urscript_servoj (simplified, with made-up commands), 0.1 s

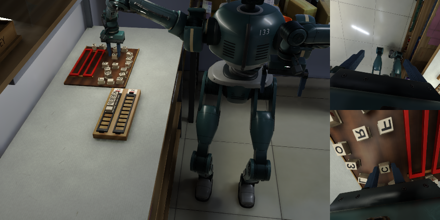R joints 156 58 66 97 59 53 -154, -104 -633 854, 0 0 -100, 3 -100 0, 36. L joints 122 35 -96 104 -61 97 -111, 398 121 1069, 0 0 -100, 0 -100 0, 110. Torso joints 318. Base. Camera 1467 -58 1790, -77 -16 -62, -19 98 -1
right: servoj([2.7209, 1.0053, 1.1575, 1.7002, 1.0319, 0.9276, -2.6852])
right: rq_move(173)
left: servoj([2.1356, 0.6163, -1.6700, 1.8105, -1.0692, 1.6843, -1.9401])
left: rq_move(0)
set_torso([0.318])
set_base([0.000, 0.000, 0.0000])

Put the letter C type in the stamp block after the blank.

right: servoj([2.7231, 1.0111, 1.1612, 1.6988, 1.0345, 0.9208, -2.6865])
right: rq_move(228)
set_base([0.000, 0.000, -0.0002])
